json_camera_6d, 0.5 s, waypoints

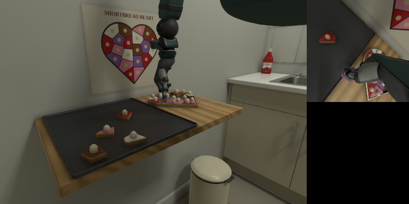R 60 -27 651, 36 90 -24, -46 39 80, 0, tips 47 37 122, 20 45 119, 5 40 64. Base. Camera 234, -1 -96 -30
{"arm": {"position": [0.060, -0.027, 0.651], "rotation": [-0.815, 0.177, -0.552, -0.457, 0.389, 0.800], "gripper": 0.000, "thumb": [0.047, 0.037, 0.122], "index": [0.020, 0.045, 0.119], "middle": [0.005, 0.040, 0.064]}, "base": [0.000, 0.000, 0.000]}

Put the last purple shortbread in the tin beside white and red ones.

{"arm": {"position": [0.099, -0.061, 0.761], "rotation": [-0.252, 0.285, -0.925, -0.766, 0.525, 0.370], "gripper": 0.000, "thumb": [0.045, 0.038, 0.122], "index": [0.020, 0.045, 0.118], "middle": [0.005, 0.040, 0.064]}, "base": [0.000, 0.000, 0.000]}
